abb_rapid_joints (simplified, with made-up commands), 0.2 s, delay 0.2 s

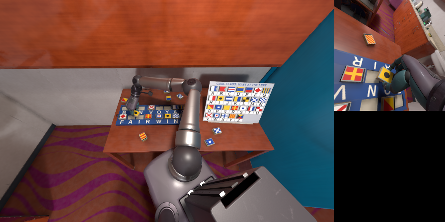R joints 38 80 77 79 -39 77 -101, 540 90 75, 9 7 -99, -62 78 -1, 23, tips 15 21 124, 15 73 125, 7 45 63, -10 43 56, -22 42 51. Torso joints 611. Base. Camera 7 117 748, 52 -29 -81, -48 -88 0
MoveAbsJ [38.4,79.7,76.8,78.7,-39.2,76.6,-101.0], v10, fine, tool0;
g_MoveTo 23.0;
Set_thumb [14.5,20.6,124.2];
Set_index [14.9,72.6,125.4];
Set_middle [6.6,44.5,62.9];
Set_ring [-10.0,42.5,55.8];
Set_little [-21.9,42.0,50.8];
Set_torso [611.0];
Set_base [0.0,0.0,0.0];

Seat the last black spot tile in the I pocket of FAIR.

MoveAbsJ [34.8,82.7,76.6,73.4,-43.2,91.2,-119.8], v150, fine, tool0;
g_MoveTo 7.5;
Set_thumb [15.9,32.3,122.3];
Set_index [16.2,61.3,123.5];
Set_middle [6.6,44.1,63.6];
Set_ring [-10.1,42.7,55.6];
Set_little [-21.5,42.0,50.8];
Set_torso [610.1];
Set_base [-0.1,0.1,0.0];
